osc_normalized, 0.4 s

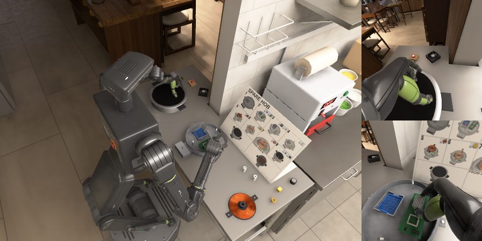R 436 -94 48, 1 54 -84, 100 1 2, 18, tips 14 24 124, 15 70 125, 6 45 63, -10 42 56, -22 42 51. L 441 272 115, 22 -36 -91, -85 -53 0, 47, tips 15 -4 125, 15 -89 125, 6 -44 74, -10 -40 66, -21 -39 60. Base. Camera -174 -710 1205, 35 54 -76, 85 -52 2

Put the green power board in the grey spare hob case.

[0.012, -0.009, -0.014, 0.007, 0.019, -0.028, 0.94, 0.000, 0.000, 0.000, 0.000, 0.000, 0.000, 0.000, 0.000, 0.000, 0.000, 0.000, 0.000, 0.000, 0.000, 0.000, 0.000, 0.000, 0.000, 0.000, 0.000, 0.000, 0.00, 0.000, 0.000, 0.000, 0.000, 0.000, 0.000, 0.000, 0.000, 0.000, 0.000, 0.000, 0.000, 0.000, 0.000, 0.000, 0.000, 0.000, 0.000]
